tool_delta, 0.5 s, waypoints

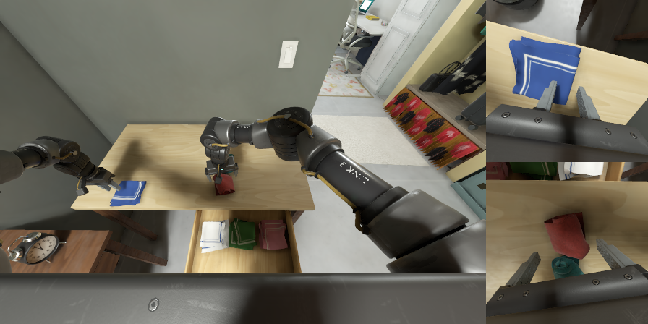R -92 631 407, -2 99 10, -97 0 -23, 108. L -611 676 370, 6 100 4, -100 6 0, 39. Base. Head 0 52. Camera 1503, 0 79 61, 100 0 0

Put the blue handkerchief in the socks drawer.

R504501530500499496500 L504502536500500500500 B500500500
